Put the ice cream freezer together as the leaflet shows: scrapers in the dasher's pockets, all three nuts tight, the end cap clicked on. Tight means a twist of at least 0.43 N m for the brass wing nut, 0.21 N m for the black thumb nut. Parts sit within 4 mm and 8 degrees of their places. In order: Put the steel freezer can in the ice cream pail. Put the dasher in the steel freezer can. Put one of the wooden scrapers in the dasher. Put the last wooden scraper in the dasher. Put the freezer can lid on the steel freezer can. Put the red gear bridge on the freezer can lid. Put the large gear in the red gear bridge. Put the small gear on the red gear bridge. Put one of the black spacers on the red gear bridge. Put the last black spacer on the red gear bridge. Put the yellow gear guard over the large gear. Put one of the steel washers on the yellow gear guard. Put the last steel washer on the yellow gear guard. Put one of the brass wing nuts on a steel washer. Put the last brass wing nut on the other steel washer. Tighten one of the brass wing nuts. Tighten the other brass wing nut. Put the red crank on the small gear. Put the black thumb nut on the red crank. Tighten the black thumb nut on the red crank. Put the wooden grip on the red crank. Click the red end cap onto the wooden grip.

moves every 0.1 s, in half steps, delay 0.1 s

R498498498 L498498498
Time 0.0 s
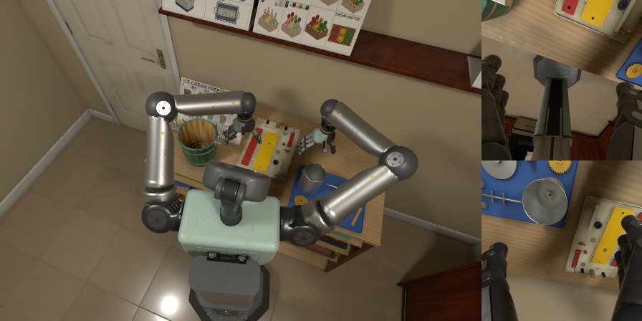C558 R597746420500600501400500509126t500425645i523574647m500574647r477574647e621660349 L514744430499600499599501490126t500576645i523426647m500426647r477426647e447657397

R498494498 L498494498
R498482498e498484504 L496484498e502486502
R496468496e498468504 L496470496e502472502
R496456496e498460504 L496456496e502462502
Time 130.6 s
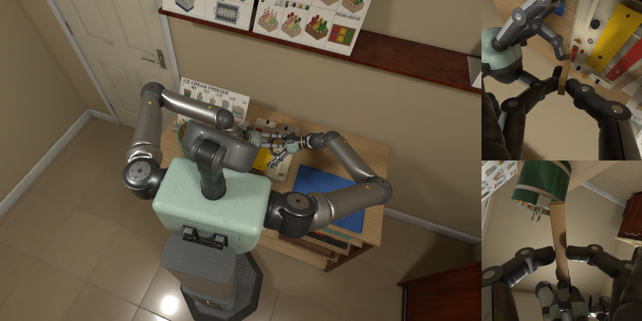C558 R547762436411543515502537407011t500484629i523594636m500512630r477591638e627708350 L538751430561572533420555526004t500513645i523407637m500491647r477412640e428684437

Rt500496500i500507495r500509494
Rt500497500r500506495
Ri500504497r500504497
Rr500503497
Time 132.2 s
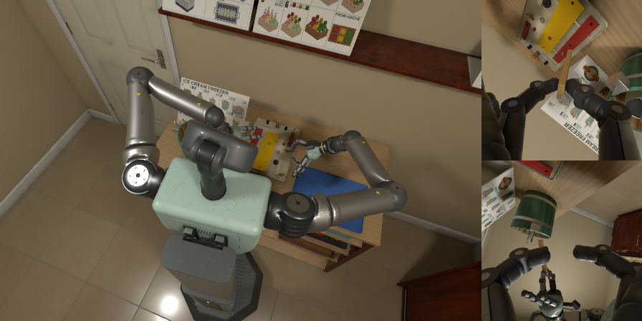C558 R577768424425565514508529405023t500479629i523602629m500520630r477602629e632698339 L504746434531586542411542480004t500513645i523407637m500491647r477412640e420659431

R573548455490504470500 L398494527482460510500e444456469
R573550455490504470500 L398500533480460508500e438474471
R571550455492502472500 L400504535480460506500
R571552453492502472500 L400508537480460504500
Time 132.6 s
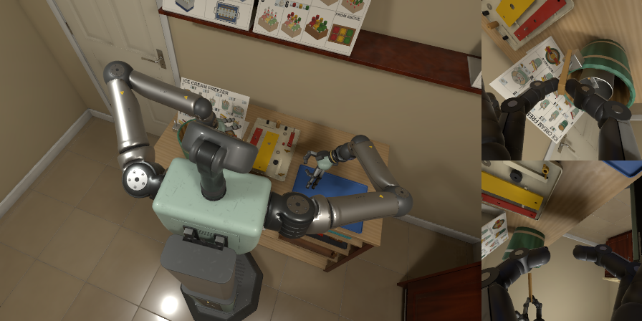C558 R593778415439579511510522403023t500479629i523602629m500520630r477602629e633696336 L485746440515592537419533452004t500513645i523407637m500491647r477412640e409653426

R573552451492502470500 L401512543480460502500
R571550451492502470500 L403514545482460502500e440520479
R571552451492504470500 L407516549482460500500e454502475
R573552451494504470500 L413516555482460498500e462506478
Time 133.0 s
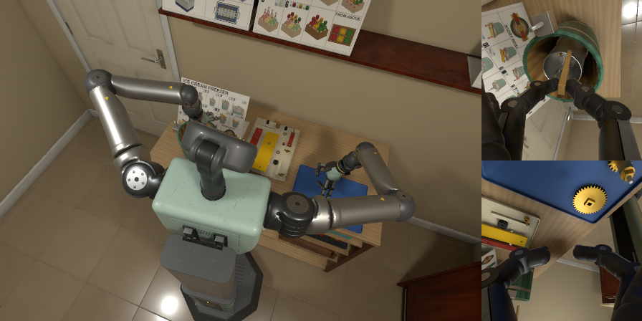C558 R612792404460592507512512401023t500479629i523602629m500520630r477602629e634696330 L461750451503597524440521423004t500513645i523407637m500491647r477412640e391657420

R571552451494502470500 L423518559482462496500e470520488
R571552451492502470500 L433520557484466496500e482524498
R569552453492504472500 L457514541492478498500e494514502
R571554451494504470500 L476508522496488498500
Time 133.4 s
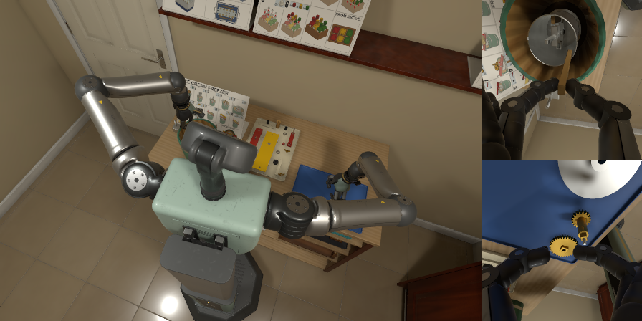C558 R628804393481598502511504401023t500479629i523602629m500520630r477602629e634698327 L447754463501599513461513409004t500513645i523407637m500491647r477412640e386661418

R565550455494502472500 L492500506
R557544455494502476500
R540530470498502482500
R520516486500502490500
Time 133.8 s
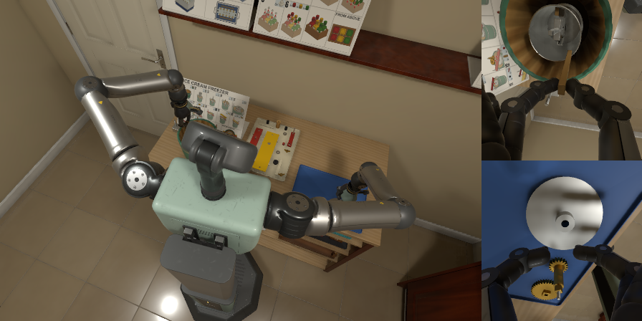C558 R642814385498600498509498400023t500479629i523602629m500520630r477602629e634699326 L447754464501599512463512408004t500513645i523407637m500491647r477412640e385661418

R506506494
hold
hold
L498500498
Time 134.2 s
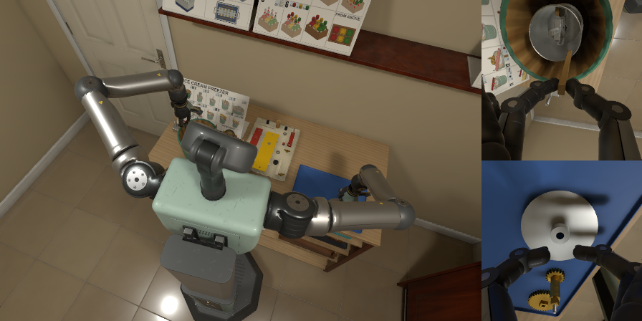C558 R643815384500600498509498400023t500479629i523602629m500520630r477602629e634700326 L447754464501599513463512408004t500513645i523407637m500491647r477412640e385661418

L500500502
L508508520504502504500
L516518538506504508500
L516540536504502508500
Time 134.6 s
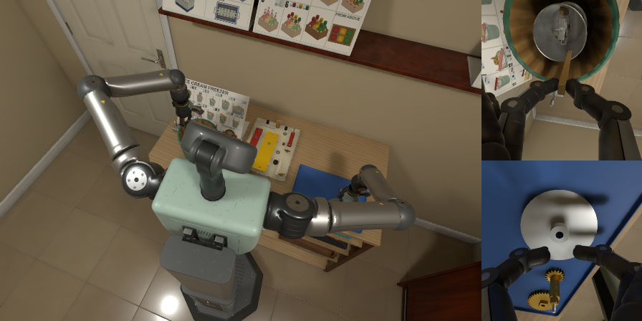C558 R642815384500600498509498400023t500479629i523602629m500520630r477602629e634700326 L449756468499599515461513409004t500513645i523407637m500491647r477412640e390662421

L508560522502502504500
L498572508502502502500e518530520
L492574500e506542516
L492576496e502558516
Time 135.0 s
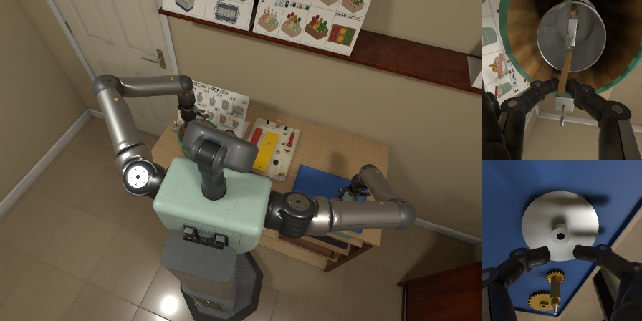C558 R643815384500600498509498400023t500479629i523602629m500520630r477602629e634700326 L450771472496599515460513409004t500513645i523407637m500491647r477412640e395669426

L494572496
L496542498
L498512500
hold
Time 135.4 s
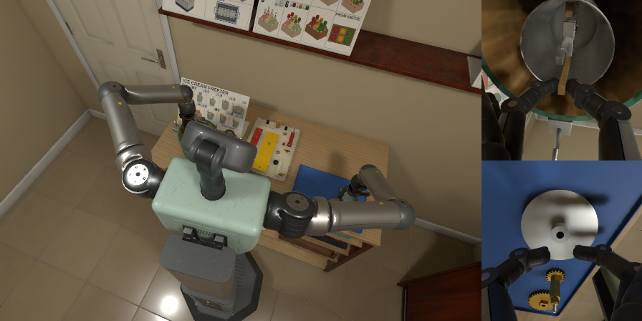C558 R643815384500600498509498400023t500479629i523602629m500520630r477602629e634700326 L449781472497599516460513409004t500513645i523407637m500491647r477412640e395676428

hold
hold
hold
L498502498
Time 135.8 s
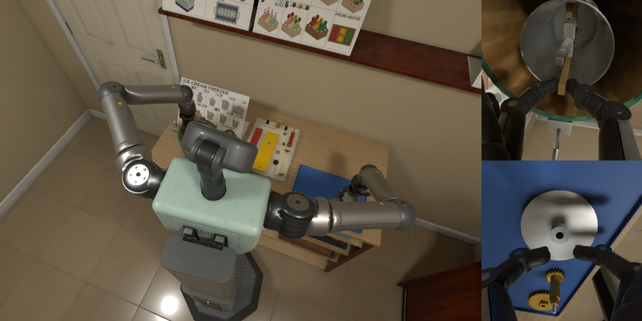C558 R643815384500600498509498400023t500479629i523602629m500520630r477602629e634700326 L449781472497599516460513409004t500513645i523407637m500491647r477412640e395676427

L498506498
L498508498
L498508498
L498508498
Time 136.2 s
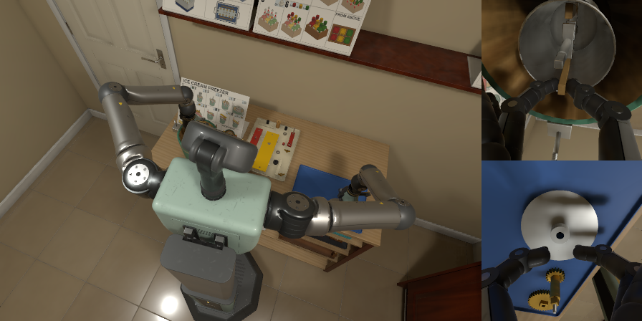C558 R643815384500600498509498400023t500479629i523602629m500520630r477602629e634700326 L450783472497599516460513409004t500513645i523407637m500491647r477412640e395677428

L496508498
L496508500
L496508500
L498508498
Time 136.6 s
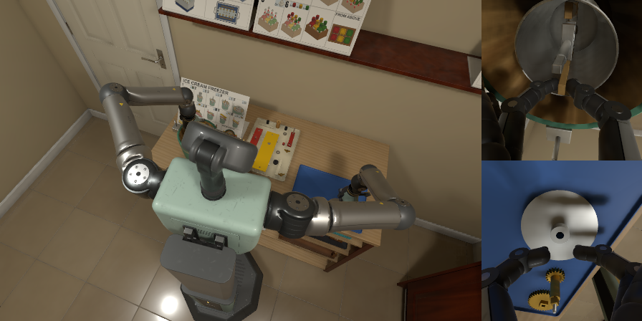C558 R643815384500600498509498400023t500479629i523602629m500520630r477602629e634700326 L449785472497599516460513409004t500513645i523407637m500491647r477412640e395678428

L498508498
L498506498
L498498498
hold
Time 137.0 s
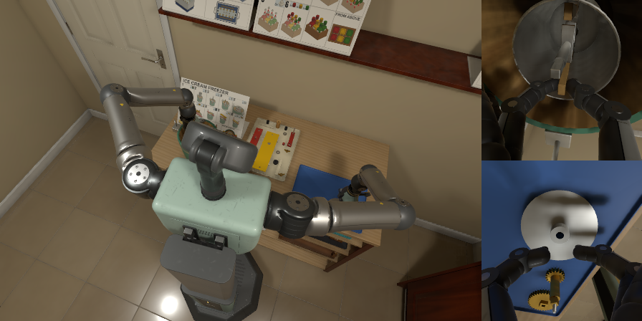C558 R643815384500600498509498400023t500479629i523602629m500520630r477602629e634700326 L449786472497599516460514409004t500513645i523406637m500491647r477411640e395678428

hold
hold
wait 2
Lm500505498r500497498
L496500498t500498499m500502499r500498499
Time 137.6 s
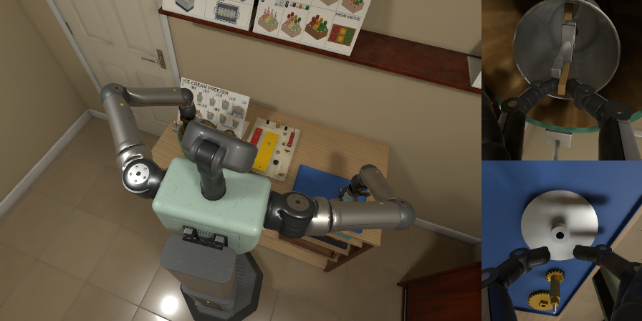C558 R643815384500600498509498400023t500479629i523602629m500520630r477602629e634700326 L449786472497599516460513409004t500513645i523407637m500491647r477411640e395678428

Lt500501500m500499500r500499500
hold
Lt500501500
Lt500501500m500499500
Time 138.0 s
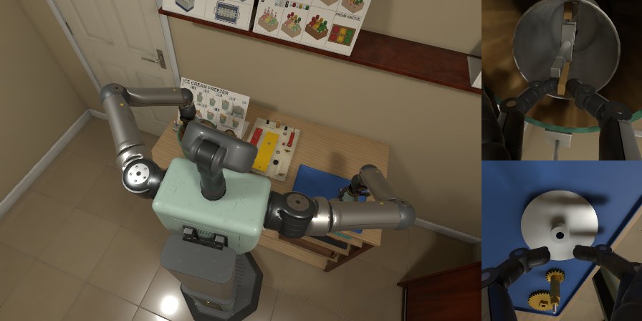C558 R643815384500600498509498400023t500479629i523602629m500520630r477602629e634700326 L449786472497599516460513409007t500514645i523406637m500489647r477411640e395678428

Lt500502500m500498500
Lt500503500m500497500
hold
Lt500501500
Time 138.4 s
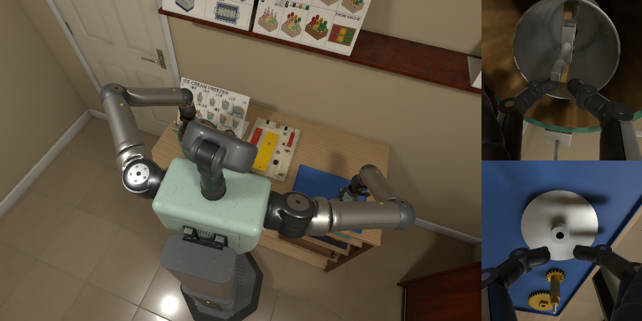C558 R643815384500600498509498400023t500479629i523602629m500520630r477602629e634700326 L449786472497599516460514409011t500516645i523406637m500487647r477412640e395678428

hold
Lt500499500
hold
hold
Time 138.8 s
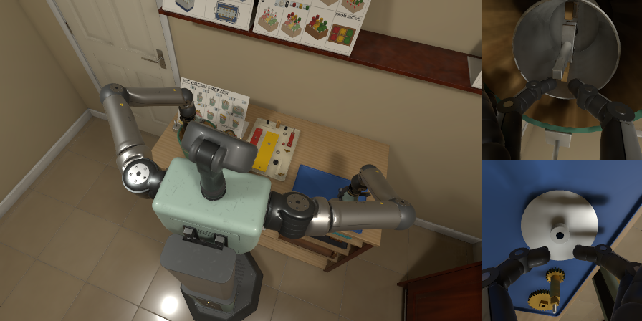C558 R643815384500600498509498400023t500479629i523602629m500520630r477602629e634700326 L449786472497599516460513409012t500516645i523406637m500486647r477412640e395678428

hold
Rt500500501m500501501
Rt500492509i500495504m500509508r500495504
Rt500474518i500485511m500527517r500485511
Rt500459517i500477515m500541516r500476515
Rt500456509i500477513m500544508r500476514 Lr500499499
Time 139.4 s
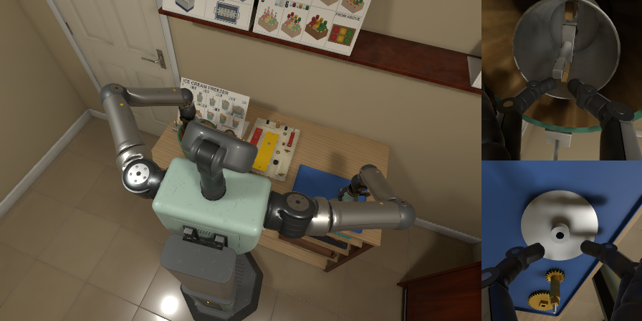C558 R643815384500600498509498400067t500459645i523590639m500543646r477590638e634700326 L449786472497599516460513409012t500516645i523406637m500486647r477412640e395678428

Rt500467501i500484508
Rt500480497m500516498
hold
hold
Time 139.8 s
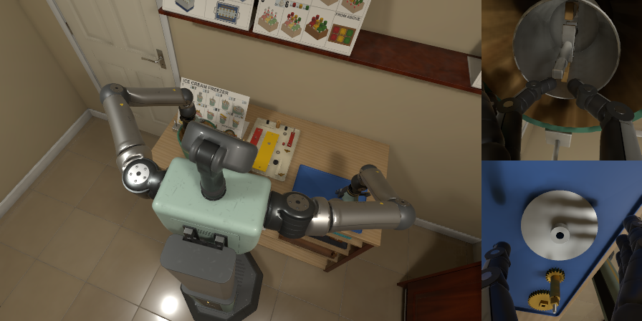C558 R643815384500600498509498400126t500427646i523575646m500573647r477575647e634700326 L449786472497599516460514409012t500516645i523406637m500486647r477413641e395678428

Rt500501499i500497500m500498500r500497500 L490468498
Rt500505500i500493500m500494500r500494500 L476438496r500497498
Rt500509500i500491500m500491500r500491500 L448432487498500498500t500503500i500497497m500496500r500492495
Rt500510500i500490500m500490500r500490500 L418444477494500498500i500494495r500489492
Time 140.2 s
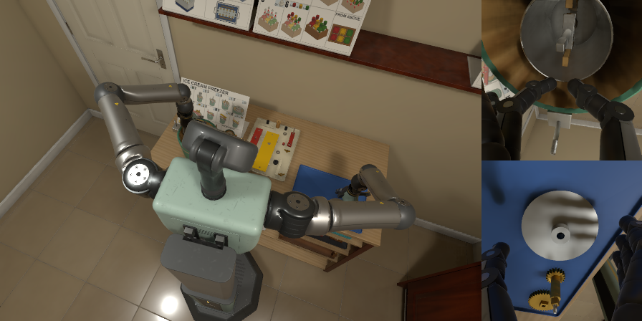C558 R643816384499600498509498400121t500430645i523568647m500568647r477568647e634700326 L444776471497599516460513409012t500516645i523407637m500486647r477412641e388674424

Rt500510500i500490500m500490500r500490500 L402448477492500498500t500503500i500492494r500492494e431482447
Rt500508500i500489500m500490500r500490500 L398456481494500500500t500502500r500490492e437488447
Rt500506500i500489500m500490500r500490500 L396478491494500500500i500496497e447502453
Rt500506500i500488500m500490500r500490500 L392504499492500500500r500494495
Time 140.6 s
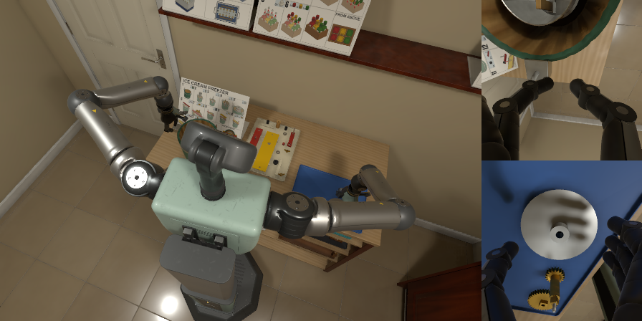C558 R642815384500600498509498400098t500440646i523555647m500556647r477556647e634700326 L422767467498599511460509409019t500519645i523400631m500483647r477401632e373672411

Rt500506500i500488500m500490500r500490500 L392522497492500500500i500498498r500497497
Rt500507499i500488500m500490499r500490499 L398536487494500500500
Rt500508499i500489500m500489499r500489499 L404550477496500500500
Rt500509499i500489500m500489500r500489500 L410560469496500500500r500497497
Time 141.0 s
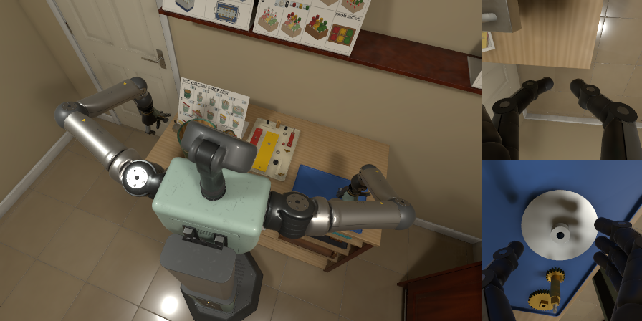C558 R642815384500600498509498400079t500447645i523541647m500544646r477544646e634700326 L399775465499600506460505409019t500519645i523398629m500483647r477400632e364679402

Rt500509500i500488500m500489500r500489500 L422570463494500500500r500497497
Rt500510500i500495500m500489500r500489500 L436578461494500500500r500497497e482538478
Rt500510500i500495500m500495500r500495500 L450580463496500500500e486540482
Rt500510500i500496500m500495500r500495500e500502506 L462574464496500500500r500497498e492534488
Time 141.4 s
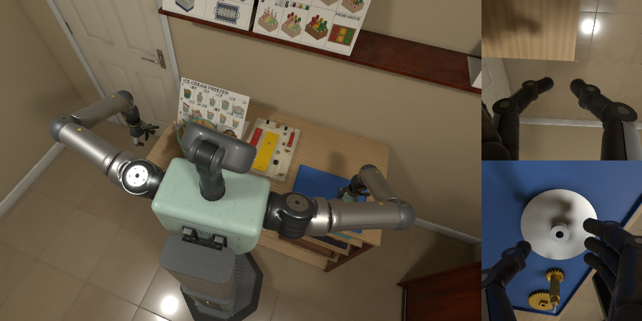C558 R642815384500600498509498400058t500457645i523532647m500532647r477532646e634700326 L385792457500600501460501409019t500519645i523398629m500483647r477401632e359687395

Rt500510500m500497500 L476552474
Rt500501500i500499500m500499500r500499500 L490528484r500496496
Rt500503500i500497500m500497500r500497500 L498508494r500498498
Ri500499500m500499500r500499500
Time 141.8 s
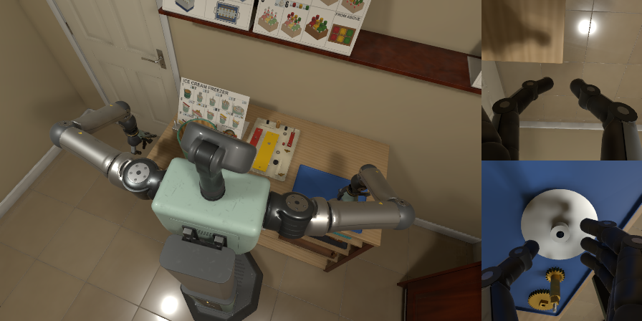C558 R642815384500600498509498400049t500463645i523529647m500530647r477530647e634700326 L381800454500600500460500409019t500519645i523398629m500483647r477398629e358690394

Rt500505500 L500498498
Rt500505500i500501500
Rt500502500i500500499m500499500r500499500
Rt500503500i500499500m500498500r500498500
R500498498i500501500m500501500r500501500
Ri500501500m500501500r500501500
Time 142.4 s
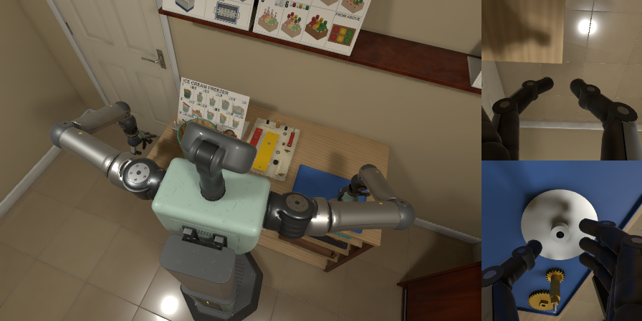C558 R642815384500600498509498400043t500468645i523529647m500529647r477529647e634700326 L381800454500600500460500409019t500519645i523398629m500483647r477397629e358690394

Rm500501500
R500498498
hold
R500498498
R498500498
R496504500
R496508500
R498508500
